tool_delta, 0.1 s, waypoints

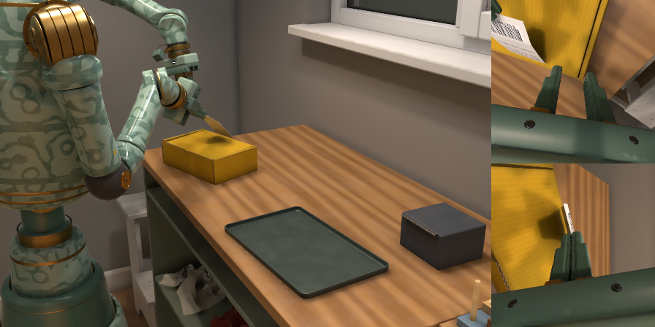R -131 443 1560, 42 55 72, 43 -82 38, 0. L -175 431 1680, 16 97 -20, -65 26 72, 28. Base. Camera 605, -1 35 94, 100 3 0

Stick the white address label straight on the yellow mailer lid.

R499500500500500500499 L500500500500500500500 B500500500
